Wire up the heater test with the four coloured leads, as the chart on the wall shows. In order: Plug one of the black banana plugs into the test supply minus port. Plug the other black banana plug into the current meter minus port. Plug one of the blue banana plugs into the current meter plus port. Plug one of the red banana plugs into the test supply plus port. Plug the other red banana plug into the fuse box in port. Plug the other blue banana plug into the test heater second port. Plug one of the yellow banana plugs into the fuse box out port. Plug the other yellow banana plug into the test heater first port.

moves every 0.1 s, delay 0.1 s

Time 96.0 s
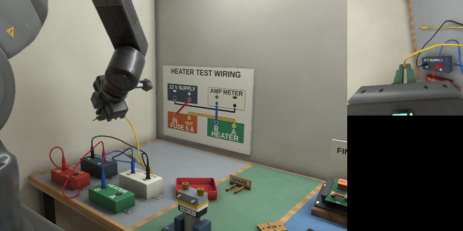C511 R452546475458559569544580458008e464426397

R492500481507489486500
R492500481507489486500
R492500481507489486500
R492500481507489486500
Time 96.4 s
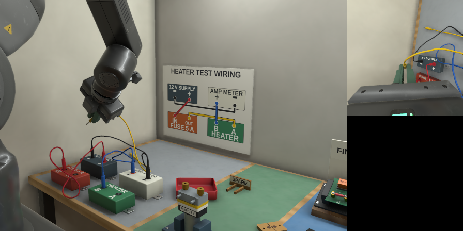C511 R449547468460561568566571475008e463423394

R492500481506489486500
R492502481506488486500
R492504481505488486500
R492506482505488486500
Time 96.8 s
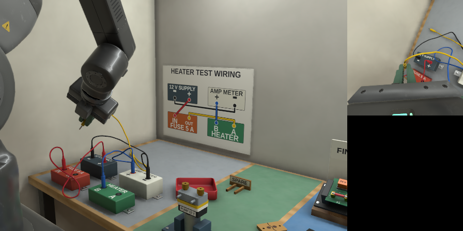C511 R445547460461562568582557494008e461421391

R492508483505488486500
R493512484504487486500
R495514486504487486500
R496517488504487487500
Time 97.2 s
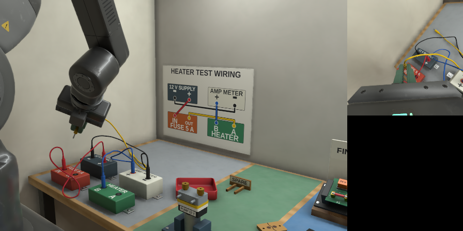C511 R442551453462566565591539514008e461421391

R497518491504487487500
R498519494504487486500
R499520495504487486500
R500520497504487487500
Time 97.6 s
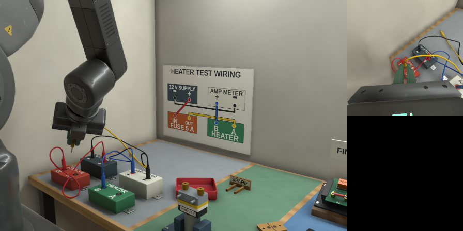C511 R441559449464569562592518533008e462425397

R500520498503489489500
R500519498502491491500
R500512499501495495500
hold
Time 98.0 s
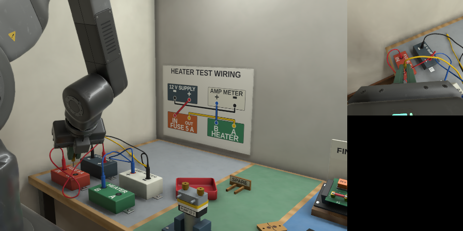C511 R441568448466573559587501549008e464431403

hold
hold
hold
hold
